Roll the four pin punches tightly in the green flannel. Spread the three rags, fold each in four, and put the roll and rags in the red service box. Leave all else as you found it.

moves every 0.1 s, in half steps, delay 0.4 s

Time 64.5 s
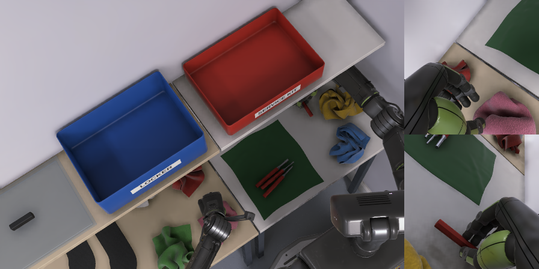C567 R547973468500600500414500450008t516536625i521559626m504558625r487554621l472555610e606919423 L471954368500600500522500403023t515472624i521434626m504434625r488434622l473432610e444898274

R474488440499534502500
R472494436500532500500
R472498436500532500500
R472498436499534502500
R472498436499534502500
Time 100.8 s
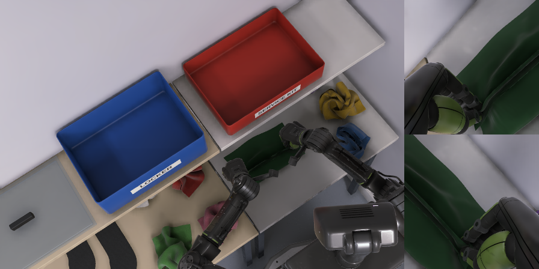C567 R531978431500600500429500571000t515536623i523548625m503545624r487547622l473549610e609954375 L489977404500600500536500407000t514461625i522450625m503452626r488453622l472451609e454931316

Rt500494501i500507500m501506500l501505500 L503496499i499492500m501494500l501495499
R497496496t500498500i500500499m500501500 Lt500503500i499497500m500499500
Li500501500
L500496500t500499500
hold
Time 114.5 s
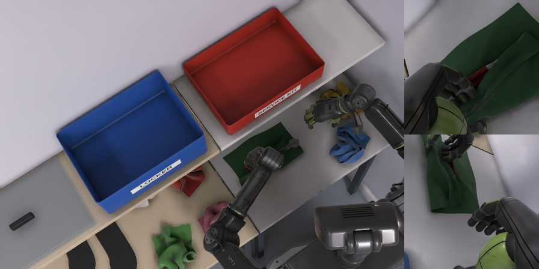C567 R560960441500600500400500504062t515508624i521585625m504585625r488586621l473588609e632937392 L511972408515596476552471420035t515476624i521427625m504426625r488429622l473427609e473931337

Rt500507500i500494500m500494500r500494500l500493500 L499496497i500501500
R495498493500506500500t500513500i500488500m500488500r500488500l500487500 L497488494503502502500
R488496489500512500500t500513500i500488500m500488500r500488500l500487500 L492476489509504505500
R480496482500520500500t500502500i500496500m500496500r500494500l500496500 L485468482512506507500i500501499e469492485
R478498478500526500500t500506499i500497499m500499499r500494500l500496500 L477464476517510507500i500501500
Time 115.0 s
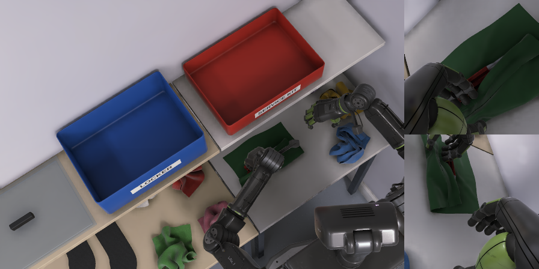C567 R560960441500600500400500504062t515508624i521585625m504585625r488586621l473588609e632937392 L511972409515596476552472419033t515476624i521428626m504430625r488430621l473427609e473931337

R476498477500526500500t500502500i500496500m500496500 L470466472517512507500i500501500
R474498476500526500500 L465472469512512507500
R476498477500528500500i500501500m501500500 L458478465510512506500
R476498477502528501500t501512498i499495499m500498499 L454484463511514504500
R476498477500526500500t500502500i500499500m500499500 L451488461511514504500
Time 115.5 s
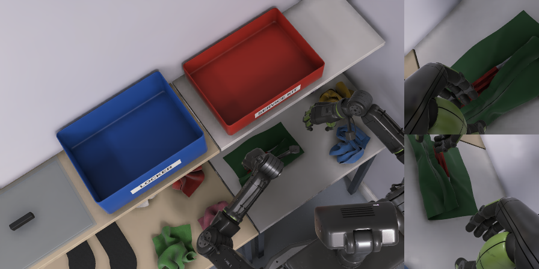C567 R557960438500600500401500515040t515519624i521574625m504574625r488574621l473575609e632939390 L508967406510598483550480416032t515476624i521429625m504430625r488430621l473427609e467930333

R476498477500526500500t500507499i500495500m500497500 L451488461509514505500
R480496482501522498500t499495501i500501501m500500501 L459490468507512504500
R487498486501516498500 L472492477506508501500e471484461
R492498493i500502500 L486496488503504502500
hold
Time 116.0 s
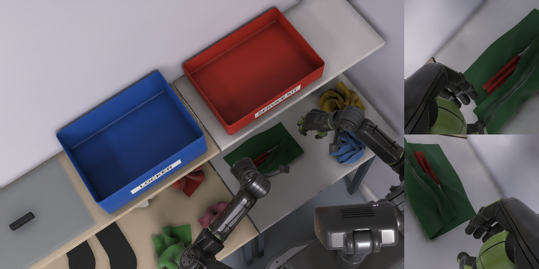C567 R550960432500600500409500542026t516528623i521568625m504570625r488570621l473572609e628944385 L495961397503600496539495408032t515476624i521430625m504430625r488430621l473427609e454929319

hold
hold
hold
hold
R493504501500504500500t500503500i500499500m500498500r500498500l500498500 L501504503t500496500i500505500m500504500r500504500l500504500
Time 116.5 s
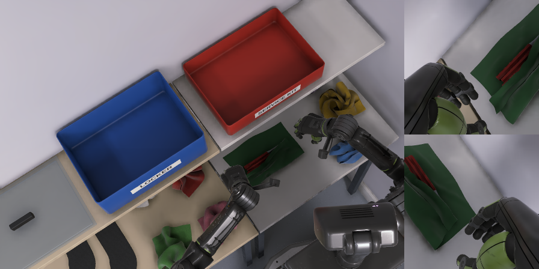C567 R546960429500600500415500553031t515524624i521569625m504570626r488570621l473572609e624946383 L489960392500600500532500405032t515476624i521430625m504430625r488430621l473427609e448926310

R483512502500508500500t501511498i500495499m500496499 L501512510500498500500
R472518505499514502500t500505499i500498499m500498499 L503522515500496500500t500501500i500501500m499500500
R464524507499518502500t501512497i500494499m500496499 L503528520501494498500t500492498i500505498m500502499
R462528506500518500500t500495501i500502501m500501500 L504530521501494498500t500499500i500501500m500501500
R462526506502518501500i500502501 L504528518500496500500t501492498i500505499m500503499
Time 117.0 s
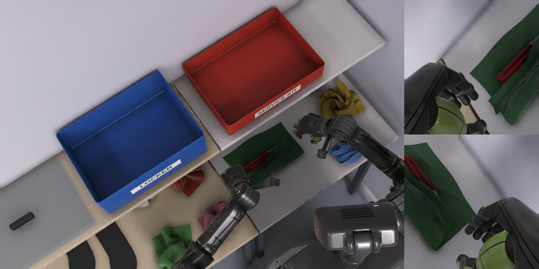C567 R545961430500600500416500555029t515525624i521569625m504569626r488569621l473571609e624946383 L489961393500600500533500406028t515475624i521432626m504432625r488432621l473429609e448926311

R465524506502516501500 L504524514500496500500t501485496i500508498m500505499
R469524506500514500500 L505522512t502479493i500512496m500506498
R477522503500512500500 L504520509502498501500t499507502i500495501m500499501
R483520502502508501500 L502516505
R491518500502504501500 L502512501
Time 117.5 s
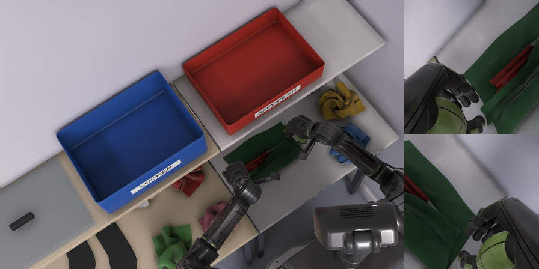C567 R536967432500600500425500566023t515529624i521567625m504567625r488568621l473570609e614950381 L490968398501600500537499407020t515470623i521436625m504434625r488434621l473431609e452930314

R497516498500502500500 L501512498i500497501
R498514499 L501510498
R498512499 L501510498
R501510498 L501508498
R501508498 L501506498
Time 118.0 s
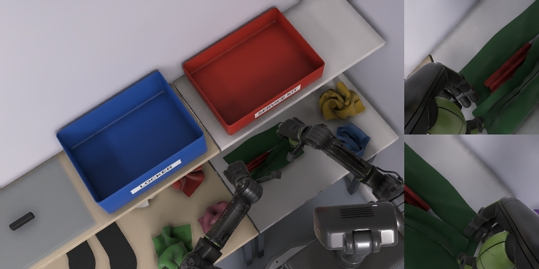C567 R530974433500600500432500573027t515526624i521568625m504568625r488568621l473570609e608952379 L490974400500600500538500408022t515471624i521434625m504435625r488434621l473431609e455932315

hold
hold
hold
hold
hold
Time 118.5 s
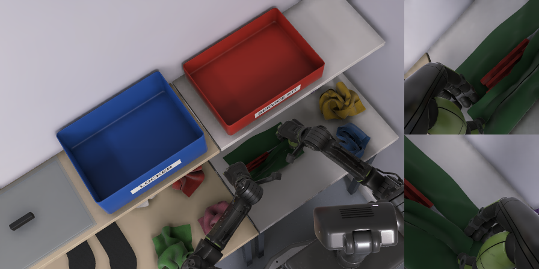C567 R530978433500600500432500573027t515526624i521568625m504568625r488568621l473570609e608953378 L490977400500600500538500408023t515472624i521434625m504434625r488434621l473431609e455933314

R501496498
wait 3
Rt500504500i500495500m500496500r500496500l500495500 Lt500495500i500505500m500505500r500504500l500505500
hold
Rt500504500i500495500m500496500r500496500l500495500 Li500506500m500505500r500504500
Rt500504500i500495500m500496500r500496500l500495500 Lt500496500i500506500m500505500r500504500l500504500
Ri500495500m500496500r500496500l500495500 Lt500497500i500506500m500505500r500504500l500504500
Rt499503500i500495500m500496500r500496500l500495500 Lt500497500i500506500m500505500r500504500l500504500
Rt499503500i500495500m500496500r500496500l500495500 Lt500496500i500506500m500505500r500504500l500504500
Rt500504500i500495500m500496500r500496500l500495500 Li500506500m500505500r500504500l500504500
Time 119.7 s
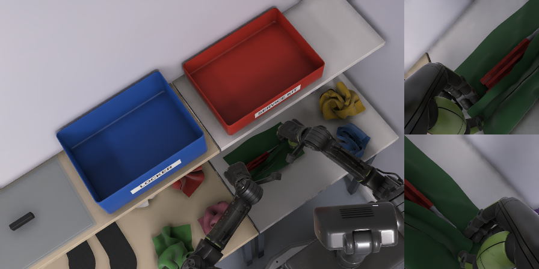C567 R530977433500600500432500573019t515530624i521563625m504564625r488565621l473566609e608953378 L490976400500600500538500408014t515468624i521439626m504439625r488437621l472436609e455933314

Rt500504500i500495500m500496500r500496500l500495500 Lt500496500i500507499m500505500r500504500l500504500
Rt500504500i500494500m500495500r500496500l500495500 Lt500496500i500506498m500506499r500505500l500504500
Rt500504500i500494499m500495500r500496500l500495500 Lt500495500m500506500r500505500l500504500
Rt500504500i500494498m500495500r500496500l500495500 Lt500497499i500502499m500501499r500507500l500506500
Rt500504500m500495500r500496500l500496500 Lt501487496i499506498m501503499l500506500
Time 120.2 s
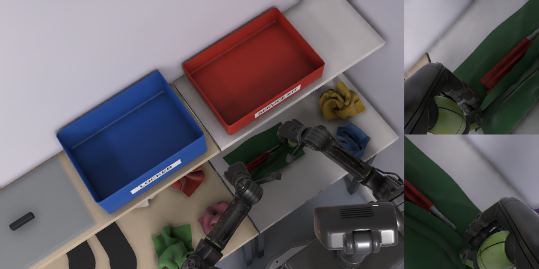C567 R530977433500600500432500573008t515534624i521556626m504558625r488559621l472558609e608953378 L490976400500600500538500408001t515463624i521447626m504447626r488443621l472442609e455933314

Rt500505500i500497499m500495500r500496500 Lt502478492i499510496m501505497
Rt500506500m500495500r500495500 Lt503473490i498513494m501507497l501502500
Rt500507500r500496500
Rt500507499r500497500
Rt501510496i499495498m500497498 Li493512495
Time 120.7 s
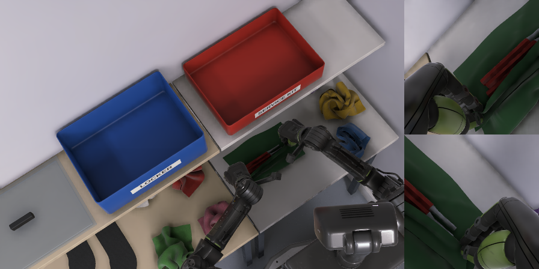C567 R530977433500600500432500573000t515539625i521549625m504552625r488553621l472551609e608953378 L490976400500600500538500408000t514465625i521452625m504451625r488451622l472448609e455933314

Rt502520493i498489496m501494497
Rt503526489i498485494m501492496
Rt503525490 Li496514494
hold
Ri495489495
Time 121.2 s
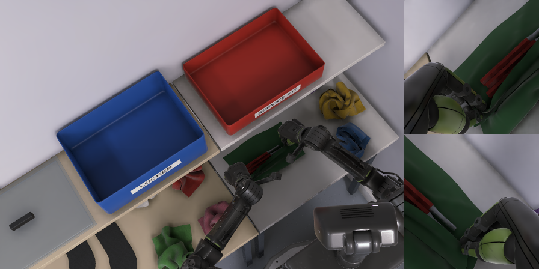C567 R530977433500600500432500573000t514541626i522551626m504548626r488547622l472549609e608953378 L490976400500600500538500408000t516461625i527452625m505453625r488453622l473451609e455933314

hold
hold
Ri499488494
hold
Ri501486494
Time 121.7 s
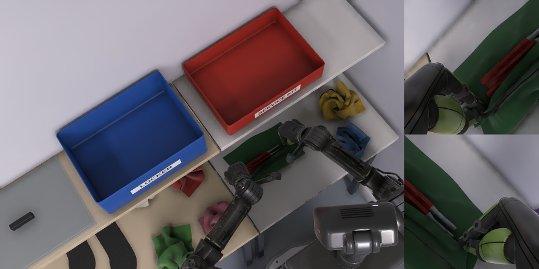C567 R530977433500600500432500573000t514546624i524547625m504548626r488547621l472549609e608953378 L490976400500600500538500408000t514460625i523451625m505453625r488453622l473451609e455933314

hold
hold
hold
hold
R502494497 L501496498
R505492496 L502492497
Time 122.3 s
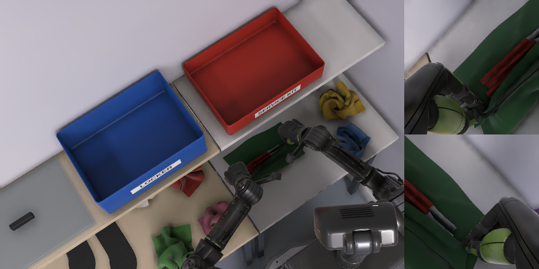C567 R530977433500600500432500573000t510546624i517550625m503550627r488547621l472549609e608953378 L490976400500600500538500408000t514460625i523451625m505453625r488453622l473451609e455933314

R506488494 L503488495500498500500
R505486491 L503486495
R505484491 L504484493
R507484492 L504484493
R505484491 L502484492
R505484491 L503484495
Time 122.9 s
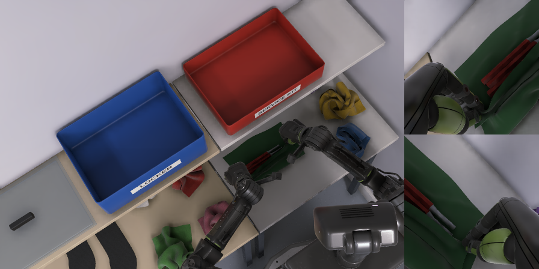C567 R531976432500600500432500573000t510546624i518550625m503550627r488547621l472549609e609953378 L491975400500600500539500408000t514460625i523451625m505453625r488453622l473451609e455933314

R504488493 L503486495499500502500e493492508
R503490495 L502490497
Rt504496500i504501500m501501498r500504500l501504500
Ri504502501
Rt503496500m500501499l500503500 L502498497
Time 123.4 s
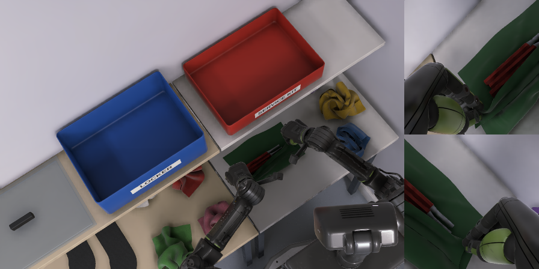C567 R532972430500600500432500573000t510546624i518550625m503550627r488547621l472549609e610952378 L491971399500600500539500408000t514460625i523451625m505453625r488453622l473451609e455932314

Rt502500499i501500500
Ri500498499m499500500 L501498498
Rt501502499m500499499
Rt501503499i500498499
Rt501501500i500499500r500501500l500501500
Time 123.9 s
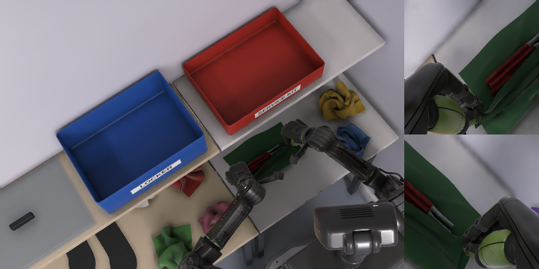C567 R533971430500600500432500573000t513543624i522552626m504551626r488551621l473553609e610953378 L492971398500600500539500408000t514460625i523451625m505453625r488453622l473451609e454931315

R500502496501500498500t501493501i501506501m500506501r500507501l499507501
R500504496t500483501i500515501m500512501r500514500l499513501
R500504496t500479500i500519500m500518500r500518500l499516500
R500504496t500484500i499516500r500512500l501513499
R502506497i499507499m501509499r500508500
R501506498t501497500r500503500l501504500
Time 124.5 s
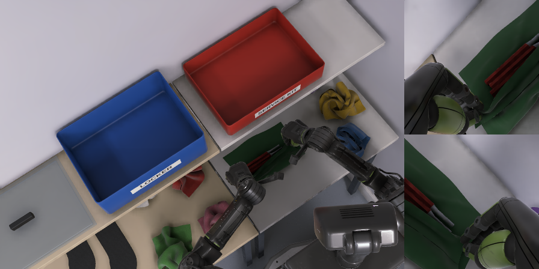C567 R533972430500600500432500573000t514541624i523554626m503554626r488555622l472557610e610953378 L492971398500600500539500408000t514460625i523451625m505453625r488453622l473451609e454931315

R501506498t501500500
R499508497t501501501
R501508498m500499500
R501508498
R501508498
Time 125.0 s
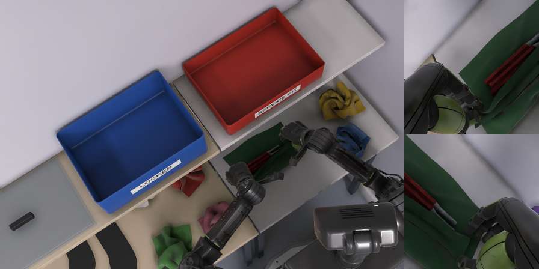C567 R533974429500600500432500573034t514522624i522571626m504571625r488571622l472573609e610953377 L492971398500600500539500408000t514460625i523451625m505453625r488453622l473451609e454931315

R500508500
R500508500
R501506498
hold
hold
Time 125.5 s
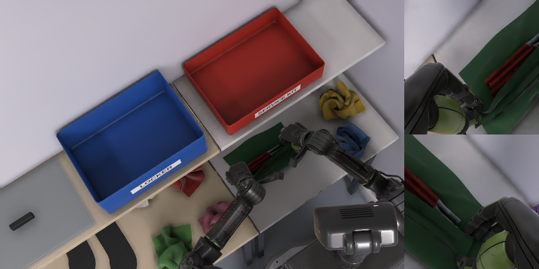C567 R533977429500600500432500573032t515523625i522571626m504570625r488571622l472573610e611953376 L492971398500600500539500408000t514460625i523451625m505453625r488453622l473451609e454931315

Rt500505500i499495500m500497500r500496500l500497500
Rt500506500i499494500m500495500r500495500l500495500
Rt500506500i500494500r500495500
Rt500506500i500494500m500495500r500495500l500494500
Rt500505500i500494500m500495500r500495500l500494500
Rt500505500i500494500m500495500r500495500l501494500
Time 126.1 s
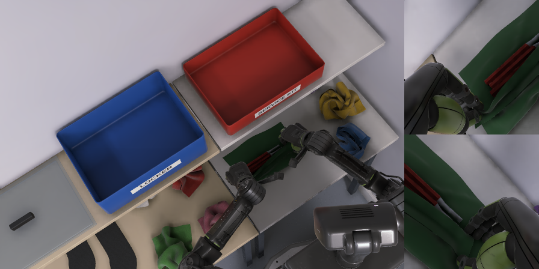C567 R533978429500600500432500573031t515524625i521570626m504570625r488570622l472573610e611954375 L492971398500600500539500408000t514460625i523451625m505453625r488453622l473451609e454931315

Rt500506500i500493500m500495500r500494500l501494500
Rt500506500i500493500m500495500r500494500l500494500
Rt500506499i500493499m500495500r500494500l500494500
Rt500507499i500492499m500495500r500494500l500494500
Ri500492499m500495500r500494500l500494500
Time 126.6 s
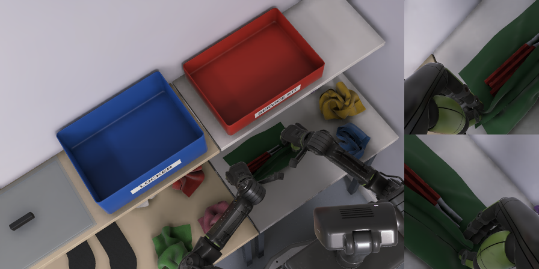C567 R533978429500600500432500573015t515532625i521561626m504562625r488563622l472564610e611954375 L492971398500600500539500408000t514460625i523451625m505453625r488453622l473451609e454931315

Rt500507499i500492498m500494499r500494500l500494499
Rt500502499i499496499m500493499r500494500l500495499
Rm500493499
Ri499497499m500493499
Rt501512497i499493498m500498498
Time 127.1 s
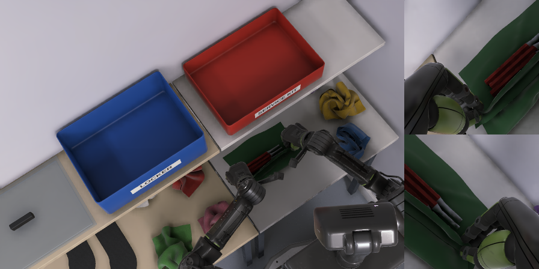C567 R533978429500600500432500573003t515537625i522554627m504556626r487553622l472554610e611954375 L492971398500600500539500408000t514460625i523451625m505453625r488453622l473451609e454931315

Rt501521494i499489496m501497497
Rt502528489i499485494m501496496
hold
hold
Rt502525490m500495498
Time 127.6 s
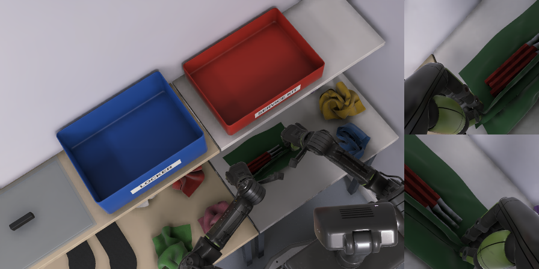C567 R533978429500600500432500573000t515536625i521552626m504549626r487547622l472549609e611954375 L492971398500600500539500408000t514460625i523451625m505453625r488453622l473451609e454931315

R501500498
hold
hold
Rm501494497
hold
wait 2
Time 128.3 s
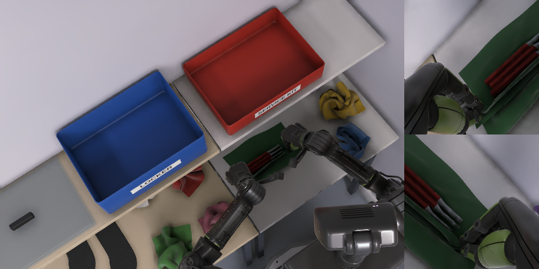C567 R533978429500600500432500573000t515540625i524550625m504550625r487547622l472549609e611954375 L492971398500600500539500408000t514460625i523451625m505453625r488453622l473451609e454931315

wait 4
R502498497
R503494495 L502498497
R506490494 L503496495
R506488494 L502496492
R507486492 L501496494
R505484491 L503496495501500498500
R505484491 L503496495
R505484491 L503496495
R505486491 L503496495
